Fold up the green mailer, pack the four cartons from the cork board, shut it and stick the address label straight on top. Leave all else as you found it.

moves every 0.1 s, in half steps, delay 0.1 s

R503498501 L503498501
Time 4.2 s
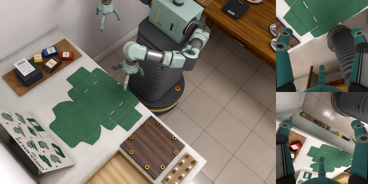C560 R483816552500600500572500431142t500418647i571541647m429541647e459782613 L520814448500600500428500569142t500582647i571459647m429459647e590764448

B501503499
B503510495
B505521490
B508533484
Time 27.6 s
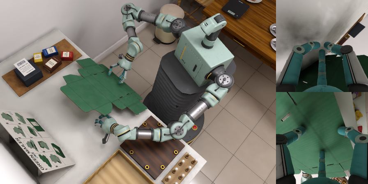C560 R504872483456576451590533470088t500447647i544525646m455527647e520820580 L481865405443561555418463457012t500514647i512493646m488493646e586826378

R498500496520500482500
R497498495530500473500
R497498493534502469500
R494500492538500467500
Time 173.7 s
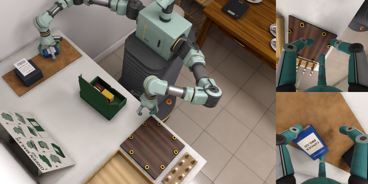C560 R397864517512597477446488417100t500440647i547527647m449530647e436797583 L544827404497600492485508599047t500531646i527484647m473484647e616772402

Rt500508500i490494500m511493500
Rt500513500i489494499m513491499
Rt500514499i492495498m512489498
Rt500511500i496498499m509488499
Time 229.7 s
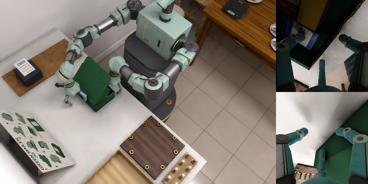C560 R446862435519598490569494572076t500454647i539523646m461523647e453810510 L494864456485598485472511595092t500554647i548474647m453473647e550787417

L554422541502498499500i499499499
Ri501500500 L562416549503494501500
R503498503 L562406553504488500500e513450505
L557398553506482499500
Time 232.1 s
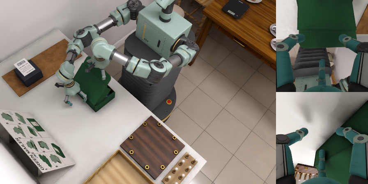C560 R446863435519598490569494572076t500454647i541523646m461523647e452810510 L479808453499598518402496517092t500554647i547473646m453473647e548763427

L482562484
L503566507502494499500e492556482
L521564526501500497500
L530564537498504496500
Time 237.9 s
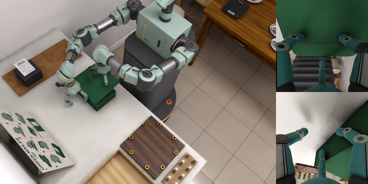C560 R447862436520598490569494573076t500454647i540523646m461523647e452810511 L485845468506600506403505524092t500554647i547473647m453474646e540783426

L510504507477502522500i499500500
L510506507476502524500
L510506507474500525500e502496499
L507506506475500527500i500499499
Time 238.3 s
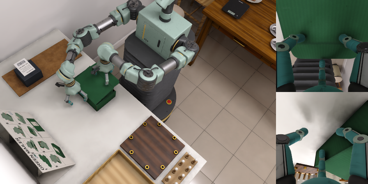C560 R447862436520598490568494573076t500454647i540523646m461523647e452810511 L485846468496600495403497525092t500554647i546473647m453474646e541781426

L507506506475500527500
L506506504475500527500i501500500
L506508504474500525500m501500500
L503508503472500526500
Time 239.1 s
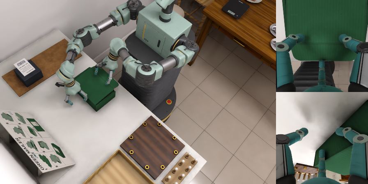C560 R447862436520598490568494573076t500454647i540522646m460523647e452810511 L485849469469590468407478528094t500554647i547473647m450471647e539777429

L495500494475500527500m505503500
L491496491476500524500m507504500
L488490484m509506500
Ri500503500m499503500 L482484480m511508500
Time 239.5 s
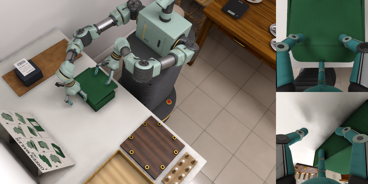C560 R447862436520598490569494573075t500454647i540521646m460521647e452810511 L485849468459580457410470532098t500554647i547473647m447468646e536775434

Rm499504500 L479478474500498500500m513510501
Ri499504500m499505500 L477476473508498494500m515511501
Rm499506500 L476476471513500490500m516512500
Ri499505500 L474478472516500486500m515511500
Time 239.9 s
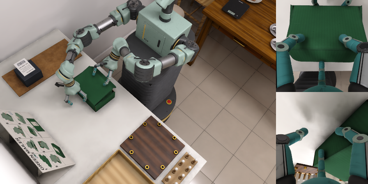C560 R447862436520598490568493573075t500454647i540521647m460521646e452810510 L482847465459581457410471531095t500554647i547473647m450470647e536773434

Rm499506500 L472484469518500483500m513510499
L470490468520500482500
Ri500504500 L468498464522500481500t500499500i496502500m507505500
L469504466524500480500t500496500i491504500m509505500
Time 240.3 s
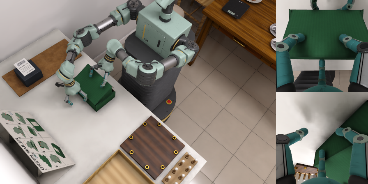C560 R447862436519598490568494573076t500454647i540523647m460523647e452810511 L478845460467588465407477529091t500554647i548473647m455474646e540774429

L477504473m508504500
L486502484511500491500i494502500m507504500
Lt500501500i497500500m505503500
Lt500502500i499498500m504502500
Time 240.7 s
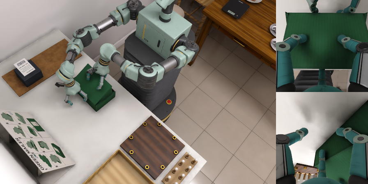C560 R447862436520598490569494573077t500454647i540524647m460524647e452810511 L474846457474593473405482527085t500551647i543477647m455474647e541777427

Lt500503500i501498500m503502500
Li504496500m498499500
Ri499502500 Li504496500
Rm499502500 L501504497506502495500
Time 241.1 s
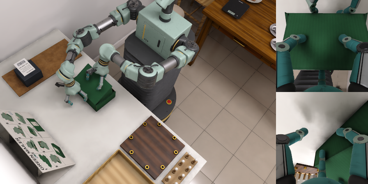C560 R447862436519598490569494573077t500454647i540524647m460524647e452810511 L474846457475593473405482527091t500553647i545474647m452472647e541777427

Ri500501500 L501510497509502491500i501499500
L504512498511502491500m503503500
L504508500509502491500
R503496503i500500501 L506506504510500493500i499500500m505504500
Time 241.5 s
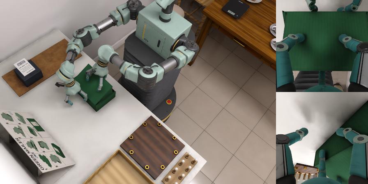C560 R447862436519598490569494573077t500454647i540524647m460524647e452810511 L474847457478595477405485527096t500554647i548473647m449471646e541778427

Rm499501501 L507504506510500493500m506504500
L510504508509500491500i498500500m507504500
L514504511511500491500m508504500
Ri500499499 L515504513515500484500i496499500m509505500
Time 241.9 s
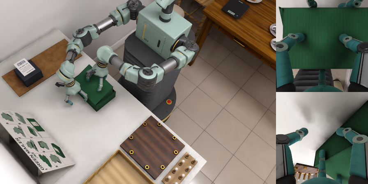C560 R447862436520598490569494573078t500454647i540524647m459524647e452810511 L475848458482597481404487527096t500555647i549474646m450472646e541780426

Rm500500499 L514502511523500478500
Rm501499499 L510500507528500474500i496499500
Rm501498499 L507500506530500473500i496499500
L504500505521500479500t500499500m502500500
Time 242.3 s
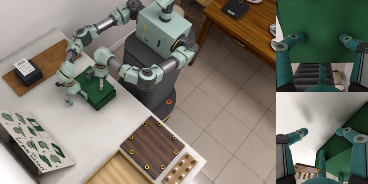C560 R447862436520598490568494573077t500454647i540523647m460524647e452810511 L477849459493599492403495526090t500554647i547473646m456475646e540781426

hold
Li497500501m501500500
Lm500499500
L504498500m499499501
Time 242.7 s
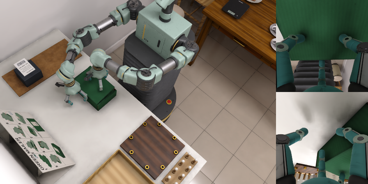C560 R447862436520598490569494573076t500454647i540523646m460523646e452810511 L477849460500600499403500525089t500554647i546472647m457475646e539783427

Lm498499500
Lm497499500
L503506503505498497500i499500500
R503490501 L504514505510496493500
R502454495e507468481 L505522506513494490500
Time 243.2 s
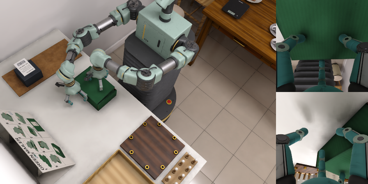C560 R447862436520598490569494573076t500454647i540523646m460523646e452810511 L477849460501600500403501525091t500554647i545473647m454473647e539783427

R499412489500498500500e512440473 L505522506514494487500i500501500
R499376487e514416469 L506516504
R500366491 L505504502
R501396497 L506478504
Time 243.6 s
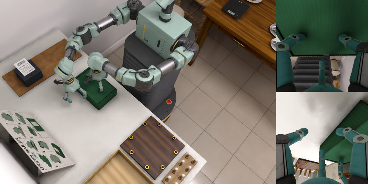C560 R446850435520598490568494573076t500454647i540523646m460523646e452803509 L478852461507600506403505523091t500554647i546474647m454473647e538786428

R503438501 L507452506499500503500i500499500
L507428506497500503500
L507420506495500504500
L506438504
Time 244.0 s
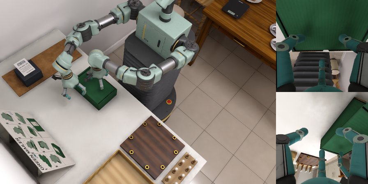C560 R446840435520598490568494573076t500454647i540523646m460523646e453795508 L479846461506600506403505523091t500554647i546473647m454473647e538783428

Li501500500
hold
hold
hold
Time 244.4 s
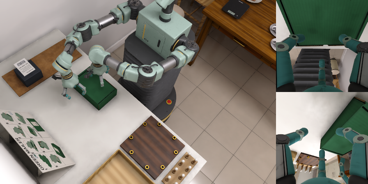C560 R446840435520598490568494573076t500454647i540523646m460523646e453795507 L479840462505600505403504522091t500554647i547473647m454473647e539777428

hold
B500497507
B499491520
B498484536
B498478550
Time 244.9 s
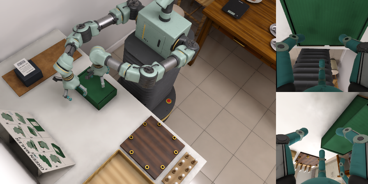C560 R449840431520598491565493576076t500454647i540523646m460523646e453795506 L480840460505600505402504519091t500554647i547473647m454473647e541777429

B498473561
B498468569
B498466575
B498465578
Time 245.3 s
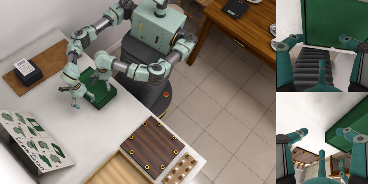C560 R460840420521598495551493586076t500454647i540523646m460523646e452795494 L486840453504600506400504501091t500554647i547473647m454473647e551777433

B498466577
B498468573
B498471566
B498475556
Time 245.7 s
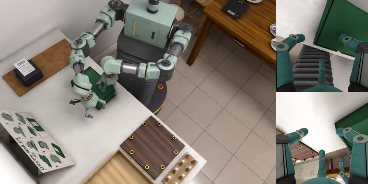C560 R477840408522598499531493595076t500454647i540523646m460523646e453795479 L495840446503600507402504480091t500554647i547473647m454473647e563777440

B499480543
B499487529
B500494514
hold
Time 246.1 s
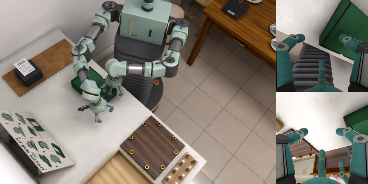C560 R487840403522598502520493598076t500454647i540523646m460523646e455795470 L500840443502600507405504469091t500554647i547473647m454473647e570777446

hold
hold
L499496503498500501500
hold
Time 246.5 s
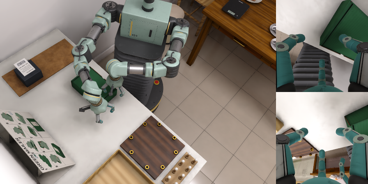C560 R487840403522598502520494598076t500454647i540523646m460523646e455795469 L501840443502600507405504469091t500554647i547473647m454473647e570777446

hold
L503498503
hold
hold
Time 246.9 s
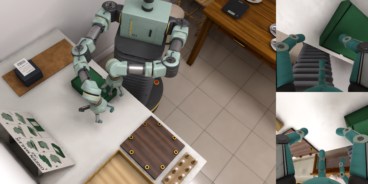C560 R487840403522598502520494598076t500454647i540523646m460523646e455795469 L501840443502600506405504469091t500554647i547473647m454473647e570777446

hold
R459496506500508500500t500499500i501500500m499501500 L524496485500488500500t500498500i498501500m502501500
R416494508500518500500 L545492468498476501500t500489500i491505500m509506500
R380494516500526500500 L563490451497466499500t500488500i490506500m510506500
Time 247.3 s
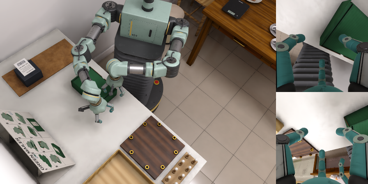C560 R485840403522598502522493597077t500454647i540523646m460523646e455795469 L502840442501600506406503467089t500552647i546474647m454474647e571777446

R370494529500528500500 L568490447497462499500t500488500i490506500m510506500
R372496548500528500500 L570490446497460499500t500488500i489506500m511506500
R378496565502528499500 L572490447497460499500t500496499i495503499m505503499
R384498578502528499500 L572488447497460499500t500486496i482510494m518510494
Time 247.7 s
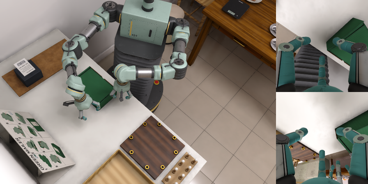C560 R465840407522598498536493593078t500453647i541523646m459524646e442796475 L512839434501600505414503448059t500536647i533481647m467481647e580777444

R387498585502528499500 L572490445497460499500t500499500i498501500m502501500
R388500587502528499500 L572490445497460499500t500488497i486508496m514508496
R389500589502528499500 L572490445497460499500t500503502i504497503m495497503
R389500589501528497500 L573490444499460498500
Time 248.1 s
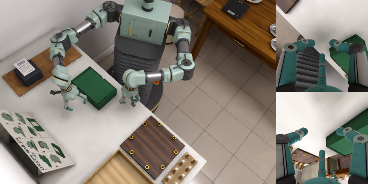C560 R447840420522597496550493586078t500453647i541523646m459524646e425797489 L523838425500600504428503431035t500527644i522488644m478488644e590776443

R388500591501528497500 L573490444499460498500i507496502
R388498591501528497500e432498597 L573490444497460499500
R388500591502528499500 L572490447497460499500
R390500590502528499500 L572490447497460499500
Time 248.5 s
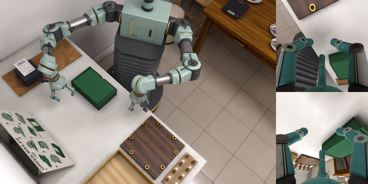C560 R429841433523597493562491578078t500453647i541523646m459524646e412798505 L534836416500600503444503417049t500532647i528484646m471484647e598776443

R389498589502528499500 L572490447498460501500
R389500589502528499500 L572490445497460499500
R389500589502530499500 L572490445497462499500
R389500589502530499500 L572490445497460499500
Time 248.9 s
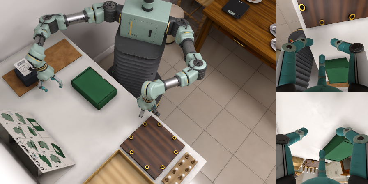C560 R411841446522597490573490567078t500453647i541523646m459524646e404798520 L545835408499600502463502407050t500532647i528484646m471483647e605776443

R390500590501530497500 L572490445497460499500
R389498589501528497500 L572490445497460499500
R390500590501528497500 L572490445497460499500
R389498589502528499500 L572490445497462499500
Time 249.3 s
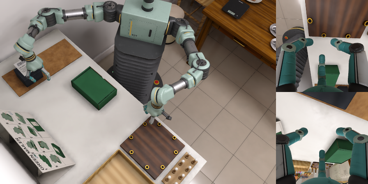C560 R393841460522597487583489555078t500453647i541523646m459524646e400798533 L555834399500600501484501401050t500532647i528484646m471483647e610776444

R389500589502528499500 L572490445497460499500
R389500589502528499500 L572490447497460499500
R390500590502528499500 L572490447497460499500
R390500590500528500500 L572490447497460499500
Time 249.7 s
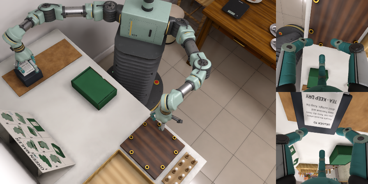C560 R376842473521597484590488542078t500453647i541523646m459524646e398798542 L566833390500600500505500400050t500532647i528484646m471483647e612776444

R394500586500528500500 L569490449497462499500
R424498564500520500500 L551492463497472499500
R458498537
hold
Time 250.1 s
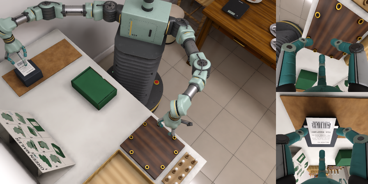C560 R360842485519596482595487529078t500453647i541523646m459524646e398797546 L576832382500600499524499403050t500532647i528484646m471483647e612776444

L506498499
hold
hold
hold
hold
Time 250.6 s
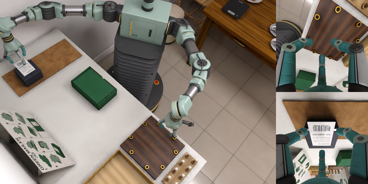C560 R359842486519597482595487528078t500453647i541523646m459524646e398797546 L577832382501600499525498403050t500532647i528484646m471483647e611776444

L502498504
R504494500
hold
L502498504
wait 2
R495508509499500498500
R490518516497500497500
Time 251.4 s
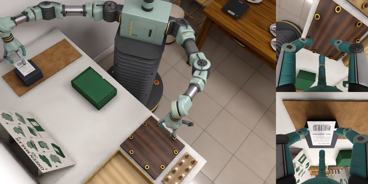C560 R359842486519597482595487528078t500453647i541523646m459524646e398797546 L577832382501600499525498403050t500532647i528484646m471483647e612776444

R483528521
R483530521496502495500
R488530517
R492530510496500495500
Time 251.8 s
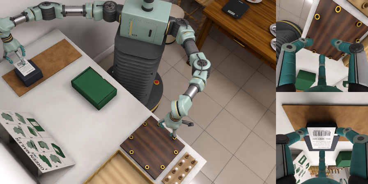C560 R357846488520596481595486528078t500453647i541523646m459524646e398798546 L576832382501600499525498403050t500532647i528484646m471483647e612776444

R498532505
R502530504495500498500
R504526500494500496500
R508516498492500493500i499500500
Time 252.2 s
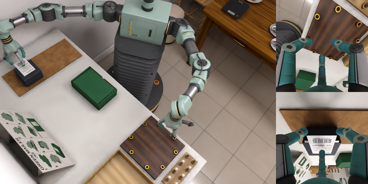C560 R356851489522595479595484528078t500453647i541523646m459524646e398800545 L577832382501600499525498403050t500532647i528484646m471483647e612776444

R510508493t500505499i493496499m506496499
R514502491496500495500t500503500i497499500m503498500
R512498492t500504500i496498500m504497500
R511496495t500510499i489493498m512493498
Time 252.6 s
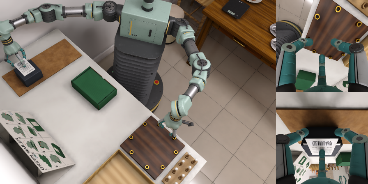C560 R356854488525594476594482529070t500456646i537521646m463522646e398801545 L576832382501600499525498403050t500532647i528484646m471483647e612776444

Rt500517496i480488494m520489495
Rt500498501i503501501m499501501
Rm493504502
Rt500493502i510506503m492504503
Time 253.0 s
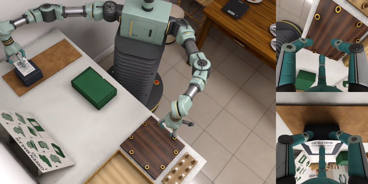C560 R358853487526593475594482529046t500467645i524514644m472516644e398801545 L577832382501600499525498403050t500532647i528484646m471483647e611776444

Rm495503502
Rt500504500i498499500m501499501
R503496501t500507498i491495498m508495498
Rt500513497i482490495m518490495
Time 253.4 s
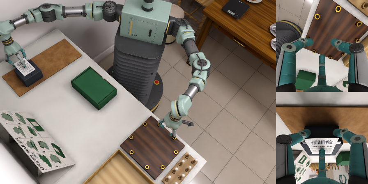C560 R357853487526593475594482529064t500461647i534519647m464521647e398801546 L576831382501600499525498403050t500532647i528484646m471483647e611777444

R502496504t500518494i477487491m525485491
R501496506t500515496i482490493m522487492
R499498507t500511497i488493496m517490494
R499498507t500505500i497498501m508496499
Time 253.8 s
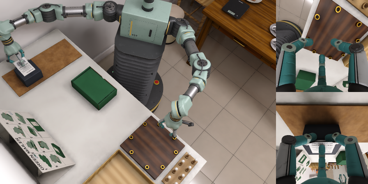C560 R358853487526593475594482529020t500479642i512507639m483510641e398801545 L577832382501600499525498403050t500532647i528484646m471483647e611777444

R497498508t500488505i516509508m489506506
R497498508t500489506i518511509m489506507
R499498507i512507506m488507507
R503498501i503502501m490507506
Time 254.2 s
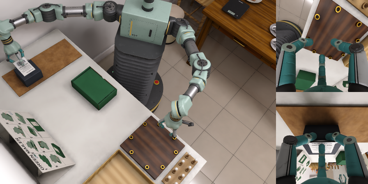C560 R357852488526593475594482529031t500474645i520511645m481510644e398801545 L577832382501600499525498403050t500532647i528484646m471483647e611776444

Rm491507505
Rm491507504
R505500497m490508504
hold
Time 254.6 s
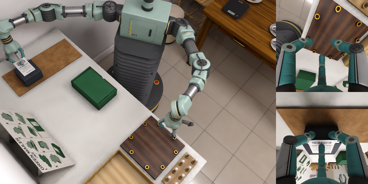C560 R356852489526593475594482529036t500472647i523513647m479511646e398801545 L576831382501600498525498403050t500532647i528484646m471483647e611777444

Rm489509504
hold
Rm492506502
R501494506m497502500
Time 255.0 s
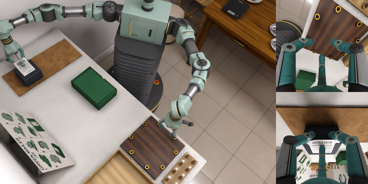C560 R357852488526593475594482529043t500472647i523513646m471518649e398801545 L577832382501600499525498403050t500532647i528484646m471483647e611777444

R496492511m500500499
R494488511m504497499
R495486509m507495498
R500486504m507495498
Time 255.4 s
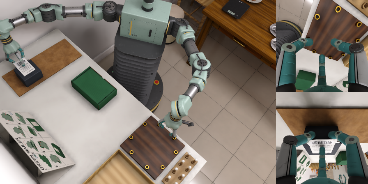C560 R356852489526593475594482529044t500472647i523513646m470519649e398801545 L577832382501600499525498403050t500532647i528484646m471483647e612776444

R503486501
R506486499
R508486498
R508486498
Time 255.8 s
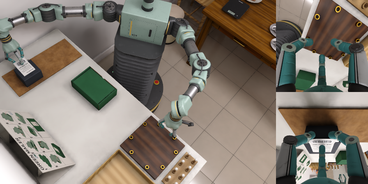C560 R355850489526593475594482529039t500472647i523513646m476514647e398800545 L577832382501600499525498403050t500532647i528484646m471483647e612776444

R508486498
R509486496
R509488496
R507490497
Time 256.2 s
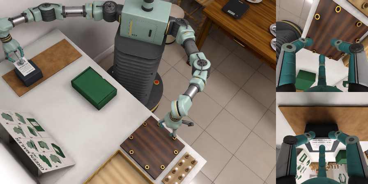C560 R356849488526593475594482529039t500472647i523513646m476514647e398800545 L576832382501600499525498403050t500532647i528484646m471483647e612776444

hold
hold
hold
R505494502t500501500
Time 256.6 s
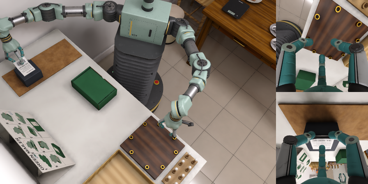C560 R357848488526593475594482529039t500472647i523513646m476514647e398799545 L576832382501600499525498403050t500532647i528484646m471483647e612776444

R506494499t500507497i492496497m509495496
R506492499t500504500i497499500m503498500
R508492498t500505498i495497498m505496498
R508492498t500510497i489493495m511493495
